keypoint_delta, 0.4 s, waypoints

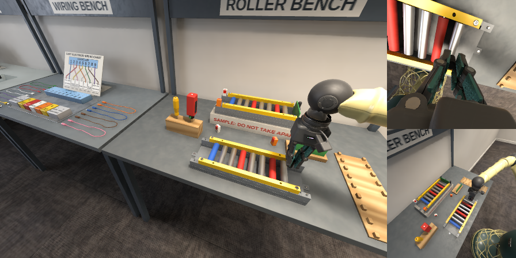R 342 407 366, 0 100 0, 93 0 -37, 13. Base. Camera 541, 0 61 80, 100 0 0

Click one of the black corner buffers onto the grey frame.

R532523426513501493488500503 B500500500
